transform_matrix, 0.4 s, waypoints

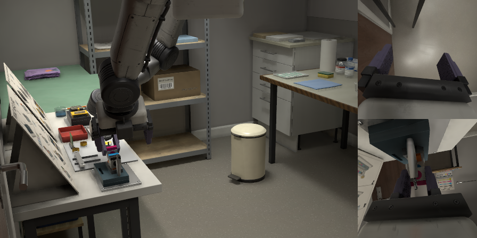R 315 -20 88, -31 64 -70, -90 -43 0, 31. L 181 394 274, 12 -54 -83, -96 -29 5, 94. Base. Camera -18 1306 601, 8 -95 -30, -100 -7 -4
right matrix: 0.300 -0.903 -0.307 0.315 -0.633 -0.430 0.644 -0.020 -0.714 0.001 -0.701 0.088; gripper: 0.031
left matrix: 0.269 -0.956 0.120 0.181 -0.791 -0.290 -0.538 0.394 0.549 0.050 -0.834 0.274; gripper: 0.094
base: 0.000 0.000 0.000

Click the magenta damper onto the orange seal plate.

right matrix: 0.302 -0.903 -0.305 0.314 -0.627 -0.430 0.650 -0.019 -0.718 -0.005 -0.696 0.084; gripper: 0.000
